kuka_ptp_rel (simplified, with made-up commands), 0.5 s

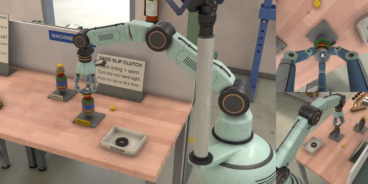R joints -38 47 55 -3 73 -109, 516 398 166, 0 1 -100, -84 55 0, 34, tips 0 -24 146, 21 12 146, -22 13 146. Torso joints 308. Base. Camera -838 962 1000, 73 -46 -50, -52 -85 1

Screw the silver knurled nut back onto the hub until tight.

PTP_REL {A1 -0.06, A2 -0.32, A3 0.69, A4 -0.19, A5 -0.62, A6 59.93}
GRIP(18.8)
